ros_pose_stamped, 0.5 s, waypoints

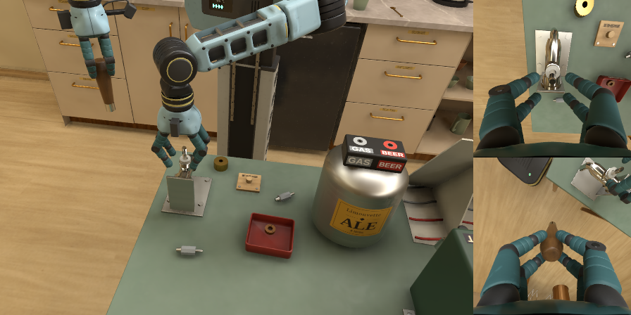R 475 -205 1107, 0 0 -100, 79 62 0, 11, tips 19 -14 130, 19 13 130, -19 12 130, -19 -13 130. L 544 -3 967, 0 0 -100, -18 98 0, 37, tips 19 27 131, 19 -26 131, -19 -26 131, -19 26 131. Camera 1074 232 1464, -74 -16 -65, -25 97 4
right_pose: {position: {x: 0.4749, y: -0.2052, z: 1.1074}, orientation: {x: -0.436, y: -0.900, z: -0.002, w: 0.001}}
right_gripper: {position: 0.0111}
right_thumb: {thumb_x: 0.0187, thumb_y: -0.0144, thumb_z: 0.1299}
right_index: {index_x: 0.0186, index_y: 0.0129, index_z: 0.1298}
right_middle: {middle_x: -0.0186, middle_y: 0.0117, middle_z: 0.1298}
right_ring: {ring_x: -0.0186, ring_y: -0.0128, ring_z: 0.1302}
left_pose: {position: {x: 0.5443, y: -0.0028, z: 0.9667}, orientation: {x: 0.090, y: -0.996, z: 0.000, w: 0.001}}
left_gripper: {position: 0.0367}
left_thumb: {thumb_x: 0.0186, thumb_y: 0.0266, thumb_z: 0.1306}
left_index: {index_x: 0.0186, index_y: -0.0263, index_z: 0.1310}
left_middle: {middle_x: -0.0186, middle_y: -0.0258, middle_z: 0.1309}
left_ring: {ring_x: -0.0186, ring_y: 0.0260, ring_z: 0.1311}

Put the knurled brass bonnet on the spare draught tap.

right_pose: {position: {x: 0.4748, y: -0.2052, z: 1.1077}, orientation: {x: -0.436, y: -0.900, z: -0.002, w: 0.001}}
right_gripper: {position: 0.0003}
right_thumb: {thumb_x: 0.0179, thumb_y: -0.0066, thumb_z: 0.1264}
right_index: {index_x: 0.0226, index_y: -0.0010, index_z: 0.1230}
right_middle: {middle_x: -0.0146, middle_y: 0.0006, middle_z: 0.1248}
right_ring: {ring_x: -0.0146, ring_y: 0.0001, ring_z: 0.1244}
left_pose: {position: {x: 0.5182, y: 0.0047, z: 1.0042}, orientation: {x: 0.064, y: -0.998, z: 0.000, w: 0.001}}
left_gripper: {position: 0.0372}
left_thumb: {thumb_x: 0.0186, thumb_y: 0.0267, thumb_z: 0.1306}
left_index: {index_x: 0.0186, index_y: -0.0264, index_z: 0.1310}
left_middle: {middle_x: -0.0186, middle_y: -0.0264, middle_z: 0.1307}
left_ring: {ring_x: -0.0186, ring_y: 0.0268, ring_z: 0.1314}
